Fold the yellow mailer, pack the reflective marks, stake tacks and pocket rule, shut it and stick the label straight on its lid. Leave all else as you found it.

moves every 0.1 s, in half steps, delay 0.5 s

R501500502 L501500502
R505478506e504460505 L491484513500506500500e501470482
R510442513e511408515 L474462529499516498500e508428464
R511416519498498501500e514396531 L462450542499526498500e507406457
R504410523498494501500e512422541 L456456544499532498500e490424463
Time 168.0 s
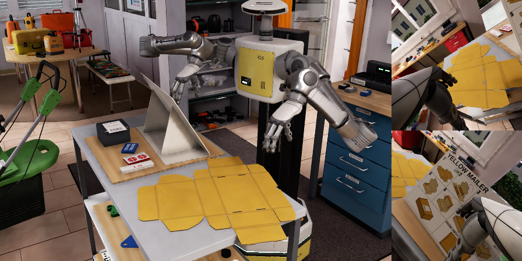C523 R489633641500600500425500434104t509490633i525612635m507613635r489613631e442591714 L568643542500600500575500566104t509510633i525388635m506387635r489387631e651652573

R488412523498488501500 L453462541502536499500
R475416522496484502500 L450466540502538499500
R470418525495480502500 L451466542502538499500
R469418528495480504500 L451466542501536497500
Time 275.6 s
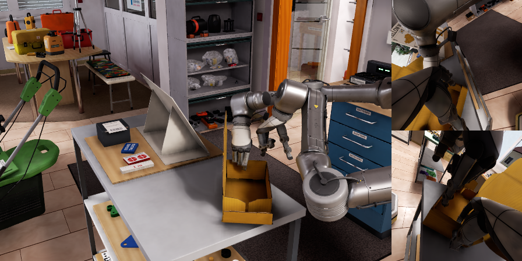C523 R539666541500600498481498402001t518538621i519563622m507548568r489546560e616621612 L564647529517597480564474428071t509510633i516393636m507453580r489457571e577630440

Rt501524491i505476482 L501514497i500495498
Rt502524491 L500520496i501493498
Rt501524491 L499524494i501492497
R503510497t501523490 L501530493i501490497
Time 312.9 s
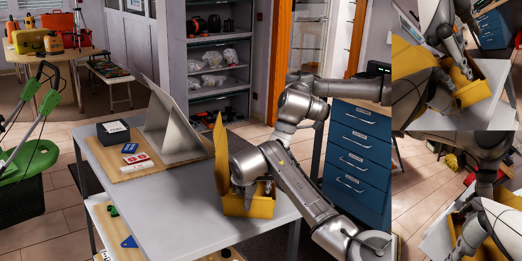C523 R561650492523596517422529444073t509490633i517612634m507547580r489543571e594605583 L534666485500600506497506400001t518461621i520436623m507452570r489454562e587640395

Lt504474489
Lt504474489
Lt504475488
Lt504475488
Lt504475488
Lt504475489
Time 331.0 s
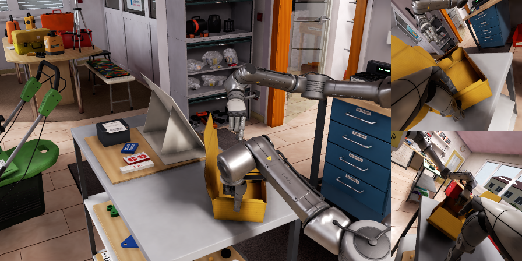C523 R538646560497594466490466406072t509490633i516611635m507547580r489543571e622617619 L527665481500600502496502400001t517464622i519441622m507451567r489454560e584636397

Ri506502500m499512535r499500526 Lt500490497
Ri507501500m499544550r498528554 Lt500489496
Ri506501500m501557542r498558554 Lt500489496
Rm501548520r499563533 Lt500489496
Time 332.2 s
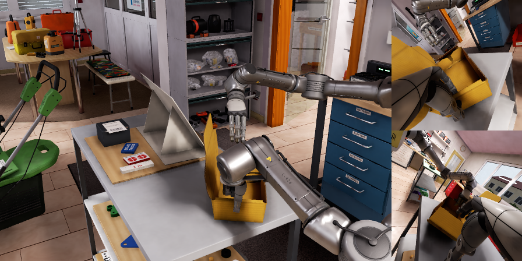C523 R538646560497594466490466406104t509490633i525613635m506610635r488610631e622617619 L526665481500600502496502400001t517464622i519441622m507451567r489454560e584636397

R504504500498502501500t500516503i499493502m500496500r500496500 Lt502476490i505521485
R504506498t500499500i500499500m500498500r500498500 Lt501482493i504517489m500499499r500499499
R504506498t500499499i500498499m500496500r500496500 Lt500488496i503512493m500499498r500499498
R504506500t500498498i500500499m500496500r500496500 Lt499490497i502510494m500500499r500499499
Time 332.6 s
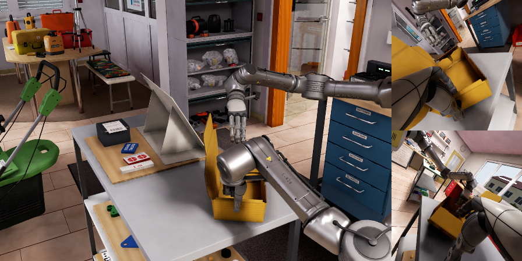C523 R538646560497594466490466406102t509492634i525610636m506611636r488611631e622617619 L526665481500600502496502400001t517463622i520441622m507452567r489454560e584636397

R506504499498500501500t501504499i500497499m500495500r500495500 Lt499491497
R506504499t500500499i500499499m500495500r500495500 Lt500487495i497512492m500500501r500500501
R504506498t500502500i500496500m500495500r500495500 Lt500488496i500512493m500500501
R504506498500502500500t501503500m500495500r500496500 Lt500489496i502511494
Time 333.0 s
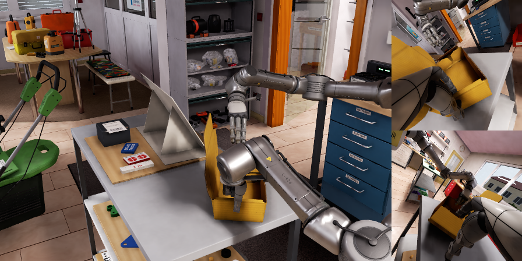C523 R538648560497594465490465407090t510499635i524604637m506607636r488607631e623618620 L526665481500600502496502400000t518463622i520441622m507451567r489453560e584636397

R504504498i500496500m500495500r500495500 Lt500490496i502510494
R506504499m500495500r500496500 Lt500490496
R506504499498500501500t501503500i500495500m500495500r500495500 Lt500490497r500501500
R504506500t501503500i500497500m500496500r500496500 Lt500490497
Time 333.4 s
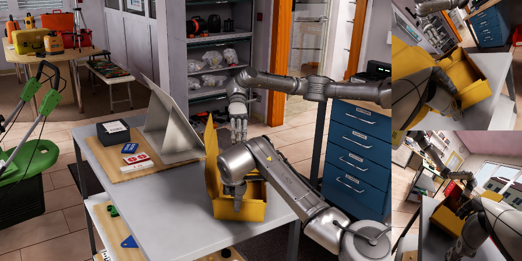C523 R539649561496593465490464407086t510500634i525603636m506601635r489601631e624619620 L526665481500600502496502400001t517463622i520441622m507451567r489453559e584636397

R504506500497502499500t501506500i500494500m500495500r500495500 Lt500490497
R504504498t501504500i500497500 Lt500490496
R504504498t501506500i500495500m500495500r500495500 Lt500490496
R505504498 Lt500490496
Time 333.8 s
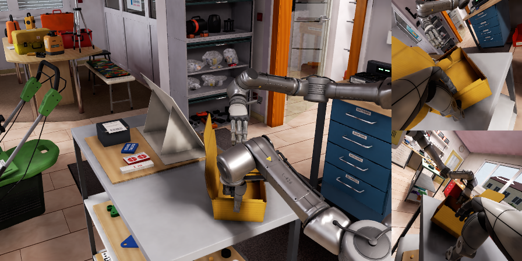C523 R539651561496593465489464407077t511503634i524598636m506595636r489596631e625620621 L526665481500600502496502400001t517463622i520441622m507451567r489453560e584636397

R506506499498500501500t501504500i500494500m500495500r500495500 Lt500490497
R504504500t501504500i500496500 Lt500489497
R504506500t501504500i500496500m500495500r500495500 Lt500489497
R504504498500502500500t501504500i500495500 Lt500488496i502511494
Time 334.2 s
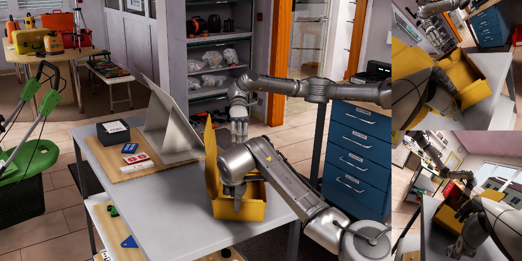C523 R540652561496593463488463408066t512509634i524593636m506590636r489590631e626621621 L526665481500600502496502400001t517463622i520441622m507451567r489454560e584636397

R504504498498502501500t501504500m500495500r500495500 Lt500488496
R504504500t501504500i500495500e497498499 Lt500488496
R504506500t501504500i500494500m500495500r500495500e499500498 Lt500488496
R504504498t501504500i500494500 Lt500488496
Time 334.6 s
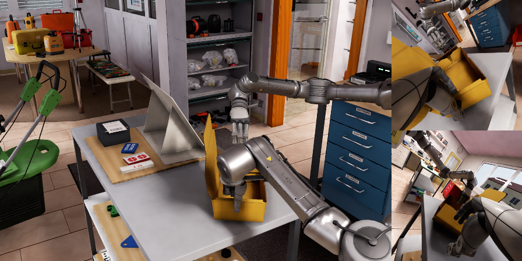C523 R540654561496593462488462408056t513514634i524587636m506585636r489585631e627622621 L526665481500600502496502400001t517463622i520441622m507451567r489454560e584636397

R505506498t501504500i500493500m501495500r500495500 Lt500488496
R505506498498502501500t501504500 Lt499488496
R505506498t501504500i500494499m500495499r500495500 Lt499488497
R505508498t501504500 Lt499488496
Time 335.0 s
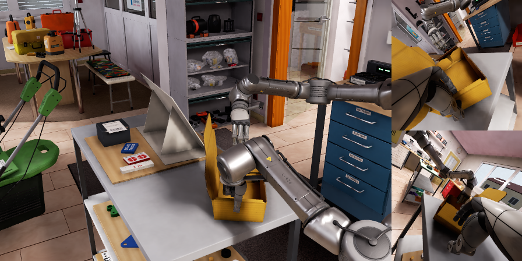C523 R541655561495592461487461409046t513519634i524582636m506579636r489580631e627623622 L526665481500600502496502400001t517463622i519441622m507451567r489454560e584636397

R504522494t501504500m500497500r500497500 Lt499488496
R501544488t501504500 Lt499489496i502512493
R499540478496500500500t501504500 Lt499489496
R498514466487500501500t500505499i500498500m500499500 Lt499489496
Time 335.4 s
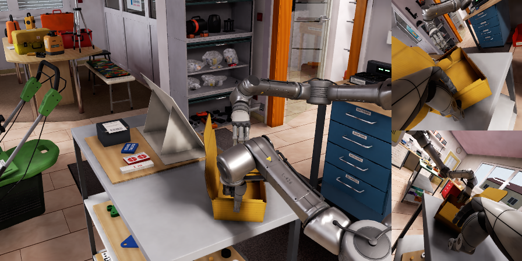C523 R541657561495592461487460409035t514523634i524574636m507574636r489575631e628624622 L526665481500600502496502400001t517463622i519441622m507451567r489454560e584636397

R496490458480500505500t501513497i500493499m500496499 Lt499489496
R497482460474500505500t500501500i500500501m499500500 L504496498t499489496
R499482463471500504500t500504500i500499500m500499500e492530482 Lt499489496
R498482466473500504500t499494502i500504501m500503501 Lt499489496
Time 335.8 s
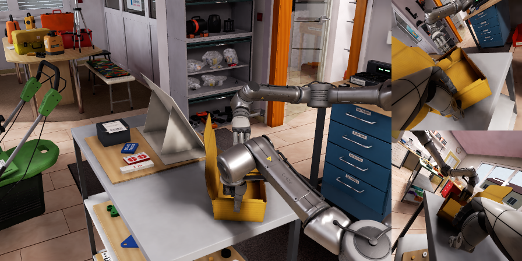C523 R541664559495592460487460409027t515528634i524571635m507571635r489571631e629627622 L526665481500600502496502400001t517463622i519441622m507451567r489454560e584636397

R497484470481500502500m500503501 Lt499489496
R497484475490500502500m500504501 Lt499488496
R499486474i501502500m500502500 Lt499488496
R500490471 Lt499488496
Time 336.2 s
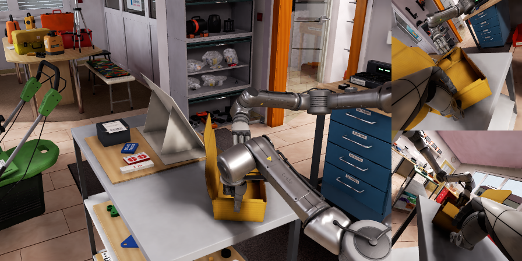C523 R540662551493584446488446417017t516535633i524568635m506568635r489571631e628633619 L527665481500600502496502400001t517463622i519441622m507451567r489454560e584636397

R498494468m500499500 Lt499489496
R496496467 Lt499489496
R497500470506502499500 Lt499489496
R499504474519502498500 Lt499488496
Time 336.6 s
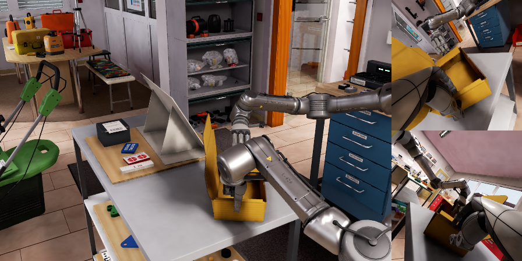C523 R539659545491577437489436424023t515531634i524569635m506571636r489571631e627637617 L526665481500600502496502400001t517463622i519441622m507451567r489454560e584636397

R499506478529500496500m500501500e474456496 Lt499488496
R499506483533500496500 Lt499488496
R500508487535500495500t500499500 Lt499488496
R501508488533500496500 Lt499488496
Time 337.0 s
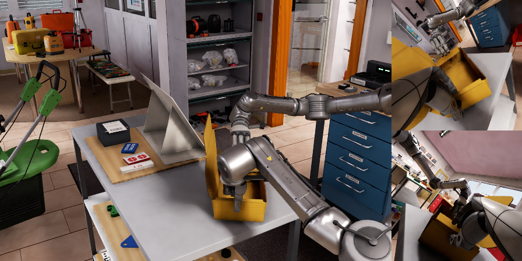C523 R538658538491577437489437423024t515531634i525571635m506571635r489571631e625638615 L527665481500600502496502400001t517463622i519441622m507451567r489454560e584636397

R500508491533500496500t500500499i500499500m500499500 Lt499488496
R501508493533500496500t500501500 Lt499488496
R502506495527500496500i499499500 Lt499488496
Rt500503500r500497500 Lt499488496
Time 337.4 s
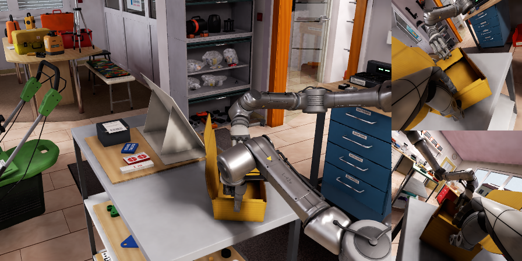C523 R538660535494589455487454412024t515531634i525571635m506571635r489571631e621630614 L527665481500600502496502400001t517463622i520442622m507451567r489454560e584636397

Rt500507498i499498499m500499499r500495500 Lt498489496
Rt501508498i500497499 Lt498489496
Rt500507498m500498499r500496500 Lt498488496
Rt500505499i500497500m500498500r500498499 Lt498488496
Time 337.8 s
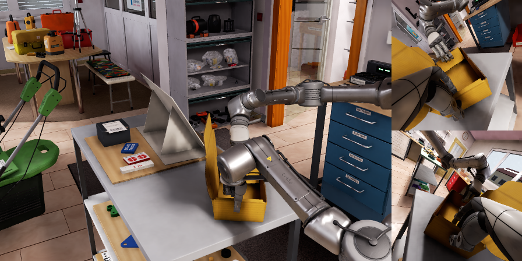C523 R537662534497597477486477404023t515530634i525570635m506570635r489571631e616622613 L527665481500600502496502400001t517463622i520441622m507451567r489454560e584636397

Rt500506499 Lt498488496
Rt500506499r500498499 Lt498488496
R502500499502500499500t500506499r500499500 Lt498488496
R501510497513500499500t500510498i500496499m500498500 Lt498488496
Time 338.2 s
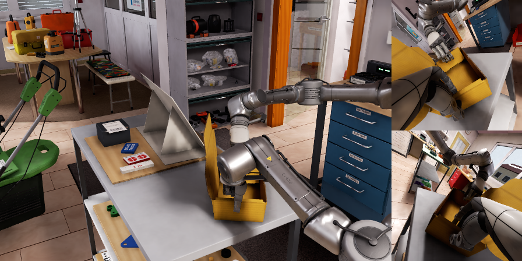C523 R537663534498598480486480403020t516532634i525569635m506570634r489568632e615620612 L526665481500600502496502400001t517463622i520442622m507451567r489454560e584636397

R502524495523500498500t500512496i499495498m500498499r500498500 Lt498488496
R501536493527500496500t500513496i499493498m500497499r500497499 Lt499487495i503513492
R503544492524500496500t500513496i499494498m500497499r500497499e475492474 L502500499499500498500t499484494i503515491m500500501
R502534495516500497500t500513496m500497499 Lt500481493i504518489
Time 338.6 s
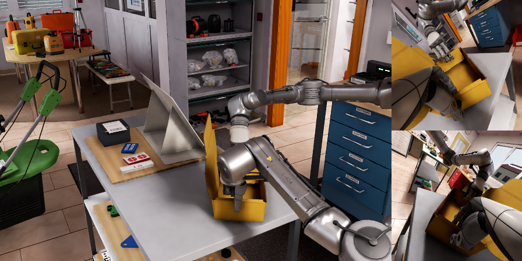C523 R537663534498598480486480403019t516533634i525568635m506569635r489567631e615620612 L527665481500600502496502400001t517463622i520442622m507451567r489454560e584636397

Rt500514496i500496499 L501498502t500478491i505520487
R504518498t501515495i500495499m500498500 Lt500475489i505522484
Rt501516495 Lt501473487i506524482
R504516498t501517494i499494498r500499500 Lt501473487
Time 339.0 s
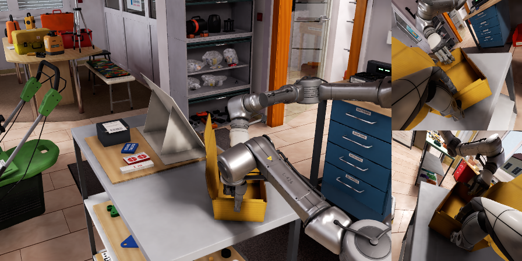C523 R537667535500600496485496401010t517538632i524563633m506566634r489565631e612617609 L527665481500600502496502400001t517463622i519442622m507451567r489454560e584636397

R504516500t501518494m500498499 Lt501473488
Rt501518494i499493498 Lt501473488
R504516500t501519493r500498500 Lt501473488
Rt501520493m500497499 Lt501473488
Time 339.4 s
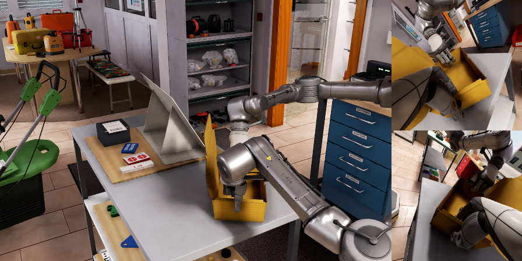C523 R537668535500600501485501401007t517539632i524562633m506564633r489564630e611615608 L527665481501600501496501400000t517463622i520443622m507451568r489454560e584636398

Rt501520492i499491497 Lt501473488
Rt502521491r500497499 Lt501473488
Rt502522491i498490496m500496498 Lt501473488
Rt502523490 Lt501473488
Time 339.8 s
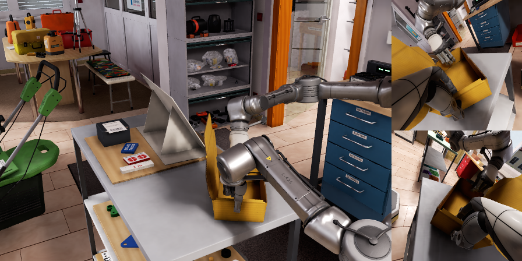C523 R537668535500600500485500401006t517540631i524562633m506563633r489564631e611615608 L527665481501600501496501400000t517463622i520443622m507451568r489454560e584636398

Rt502523490i498489496r500497499 Lt500473488
Rt502524489i499489495 Lt500473488
Rt502525489i499488495m499495498r500496499 Lt500473488
Rt502526488 Lt500473488
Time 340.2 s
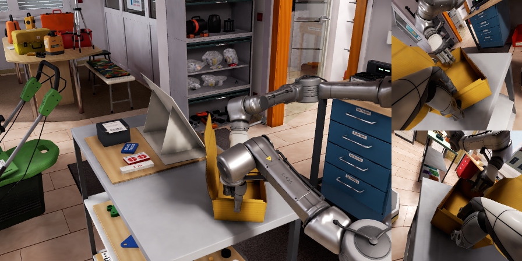C523 R537668536500600500485500401005t517541631i524562633m507563634r489563631e611616608 L527665481501600501496501400000t517463622i520443622m507451568r489454560e584636398

R503516497505498498500t503527488i499487495 Lt500473488
R500518496512498497500t503528487 Lt500473488
R499518494514498498500t503528486i498486494m500494497r500496499 Lt500473488
R499520494514500498500t503529485 Lt500473488
R498522495514498498500t503531484i498485493r500496499 Lt500473488
R498522495514498498500t503531484i499485494 Lt500473488
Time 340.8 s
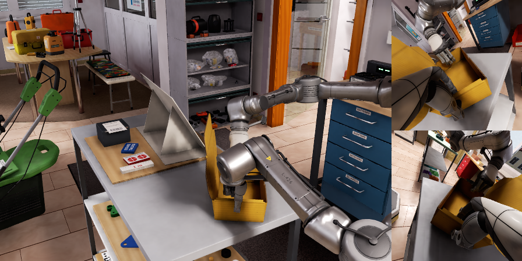C523 R537668536500600500486500401004t517542631i524561633m506563633r489563631e611616608 L527665481501600501496501400000t517463622i520443622m507451568r489454560e584636398

R496524495516498497500t503531484r500498499 Lt500473488
R496524495514498498500t503532484 Lt500473488
R497524497510500498500t504532483 Lt500473488
Rt504533483r500497499 Lt500473487
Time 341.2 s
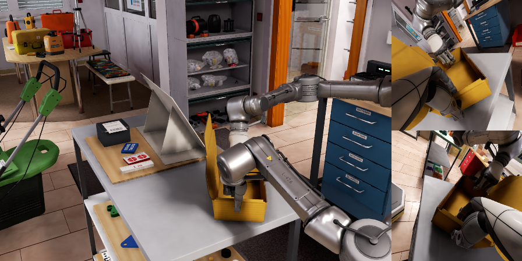C523 R537669535501600509487509401003t517542631i523561632m506562633r489562631e608613606 L527665481501600501496501400000t517463622i520443622m507451568r489454560e584636398

Rt504533483 Lt500473487
Rt504533483 Lt500473488
Rt504533483 Lt500473488
Rt504533483 Lt500473488i506523481
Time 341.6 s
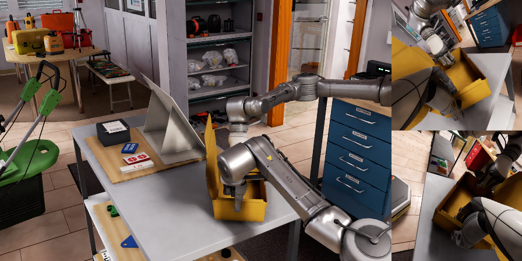C523 R537669535502598519489519403004t517540632i525560632m506561632r489560630e605611602 L527665481500600501496501400000t517463622i520443622m507451568r489454560e584636398

Rt504533483 Lt500473488
Rt504533483 Lt500478491i505520486
R496520502496500500500t504533483 L503498501t500492497i502508495
R496518502489500501500t504533483 L504498498t500501500i500499500
R497516503485498500500t504533483 L506498495
R499514503485498500500t504533483 L506498495500498500500t500499500i499500500
R502514504487500501500t504532484r500497499 L505496496t500499499
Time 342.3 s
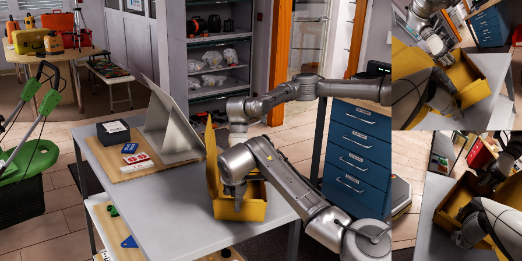C523 R537669535503598521488521403004t517540632i525559632m506561632r489560630e605611601 L527665481500600501496501400000t518463622i520443622m507451568r489454560e584636398

R502510504487500501500t503532484 L503494497t500500499i500501499
R502510504486500502500t503531484 Lt500504499i500497498r500500501
R501508502485500500500t503531484 L501492497t500501499m500500502r500501504
R501506502485500500500t503530484m500494497 L501478497t499504500i499495499m500501504r500502504
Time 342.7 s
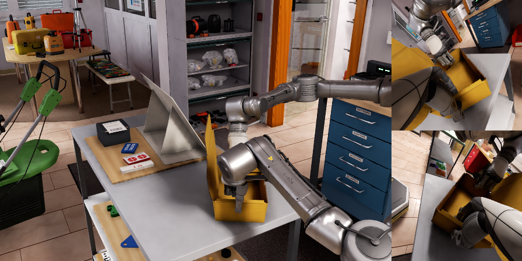C523 R537669535502599513489513401003t517541631i525560633m506562632r489561630e606612603 L528665480501600502496502400004t517465623i519440623m507451568r489454560e584636397

R503504501487500501500t503530485r500495498 L501464497i499495499m500502507r500501505
R503504501492500501500t503530485i497484493 L502456499t499506500i499490500m500502508r500501506
Rt503529485 L503456501i499495501m500500506r500501506
Rt503529485 L508468512500496500500t499507500i499495501m500500505r500501505
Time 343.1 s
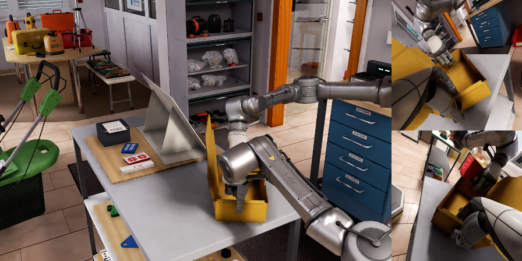C523 R537668535500600503489503401003t517542631i525561633m506562633r489562631e609615606 L528664480501600501497501400007t517467622i519436623m507451568r489454560e585636396

Rt503529485i498483492 L514480522497490499500t499504500i499497501
Rt503529485 L517488527497486499500t499505500i499495500
Rt503529485 L517490527497486499500t500501500i500497500e493492510
Rt503529485r500494498 L517492527497486499500t499504500i499495500
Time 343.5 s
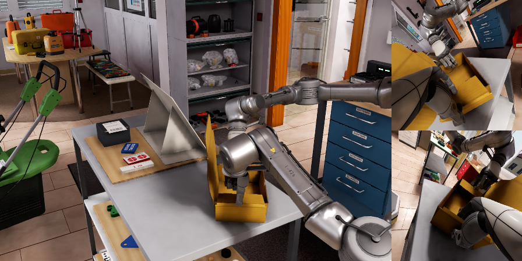C523 R537668535500600495490495401003t518543631i525562633m506563633r489563631e611618608 L528656480500600501497501400015t516472622i518428622m507453576r489456567e583632396

Rt503529485 L517490527496486500500t500501500i500498500
Rt503529485 L518490529496488500500t499504502i499495501
Rt503528485 L516488530497488499500t500501500i500498500
Rt503528486m499493496 L518490529497486497500t499504503i499495502
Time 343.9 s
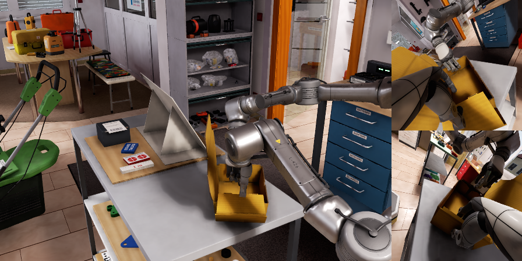C523 R537668535500600495490495401003t518543631i526562633m506563633r489563631e611618608 L530652485501600500504500400023t515478622i517423623m507453580r489456571e582630397

Rt503528486 L517490527497486497500t500502501i500497501
Rt503528486 L517490527497486499500t499506505i500494505
Rt503528486i496483492 L517488527497488499500t499502501i500499501
Rt503528486 L517490527497488499500t499503502i500497504
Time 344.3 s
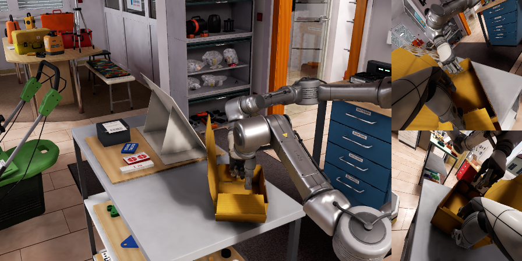C523 R537668535500600495489495401003t518543631i526562633m507563633r489563631e611618608 L534650491502600497514497401028t515481623i516419624m507453580r489456571e581629399

Rt503528486 L518490529496486500500t500501501i500500501
Rt503528486 L517490527496486500500t499504504i500496504
Rt503528486 L519492527497486499500i500499501
Rt503528486 L521496526497486499500t499503503i500497503
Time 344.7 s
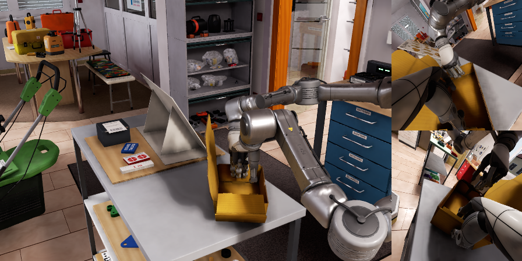C523 R537668535500600495489495401003t518543631i526562633m506563633r489563631e611618608 L537649497504600495524494403035t514485626i516413627m507453580r489456571e580628403

R501504497500502500500t502528487 L521494526497488499500i500499500
Rt502528487 L521496526497488499500t499503502i500496503
Rt502528486 L522498525497486499500t500501501i500499501
Rt502528486 L522500523496486500500t499503503i500496504
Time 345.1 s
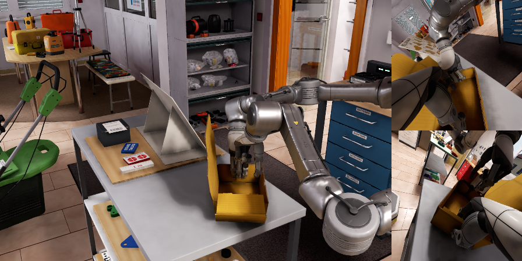C523 R537668535500600495490495401003t518543631i524562633m506563633r489563631e611618608 L540647503505600492534491406040t513488629i516411630m507453580r489456571e578627408

Rt502528486 L523500522495488498500t500500501i500500501
Rt502528486 L523502522497488497500t499504501i500496502
Rt502528486 L523502522497486499500t500501500i501500500
Rt502528486 L525502521497486499500t499505501i500496501
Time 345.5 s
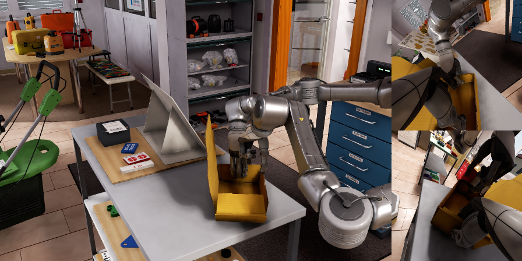C523 R537668535500600495489495401003t518543631i524562633m506563633r489563631e611618608 L545646509507599491543489410044t512491632i516407633m507453580r489456571e577626412

Rt502528486 L526502523497486499500t500500501i500501500
Rt502528486 L525504521496486500500t500503500i500497500
Rt502528486 L523504522496488500500i500497500
Rt502527487 L523502522497488499500t499506499i500493500
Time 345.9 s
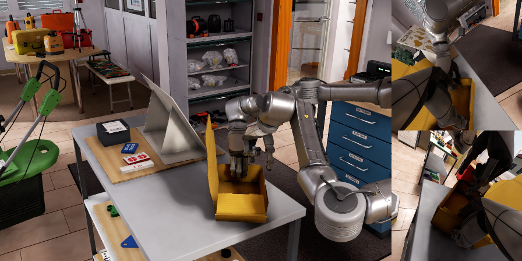C523 R537668535500600495489495401003t518543631i524562633m506563633r489563631e611618608 L549646514509599488551485415048t511493634i516404635m507453580r489456571e576626418

Rt502527487 L523500522497488499500t499508500i500492500
Rt502527487 L517500512497492499500t498510500i500490500
Rt502527487 Lt498510499i500491499
Rt502527487 Lt499506499
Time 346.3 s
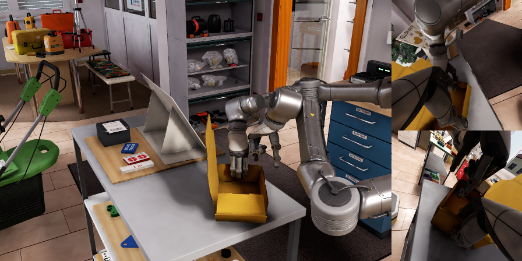C523 R537668535500600495489495401003t518543631i524562633m506563633r489563631e611618608 L555647519511599487560483422051t511496634i516403635m507453580r489456571e575626423

Rt502527487
Rt501527487
Rt501527487
Rt501527487
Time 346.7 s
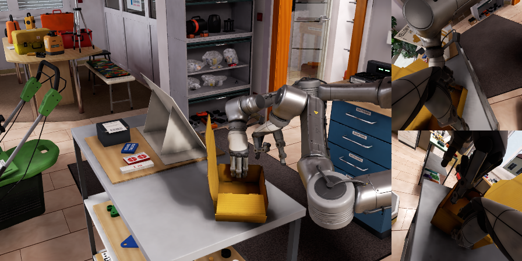C523 R537668535500600495489495401003t518543631i524562633m506563633r489563631e611618608 L558648523513598486565481426067t509506634i516391635m507453580r489456571e575626429

Rt501527487
Rt501527487 L500500496
Rt501527487
Rt501527487
Rt501527487
Rt501527487 L499504498500498500500
Rt501527487r500493497 L497514497500496500500
Rt501527487 L497522497500496500500
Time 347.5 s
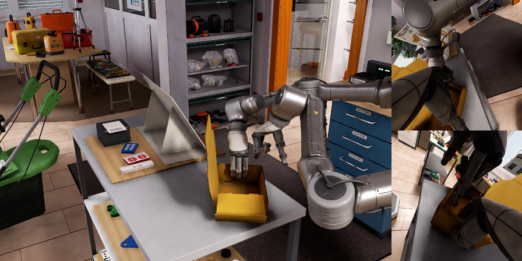C523 R537668535500600495489495401003t518543631i524562633m506563633r489563631e611618608 L558648522513598486565481426074t509510633i516388634m507453580r489456571e575626428

Rt501527487 L498522496
Rt501527487 L501518497
Rt501527487 L501516497
Rt501527487 L501514497
Rt501527487 L500516496
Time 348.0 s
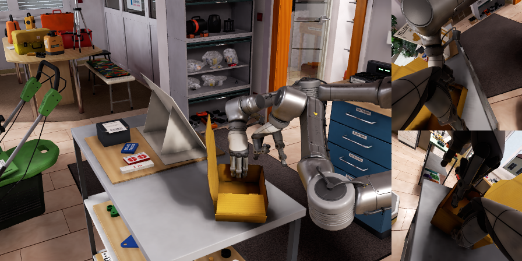C523 R537668535500600495489495401003t518543631i524562633m506563633r489563631e611618608 L558649522513598486566481427074t509510633i516388634m507453580r489456571e575627428

Rt500527487 L500520496i501500500
R501506497t500527487 L499524494
R501508497t500527487 L499530494
R501510497t500527487 L499534494i501500500
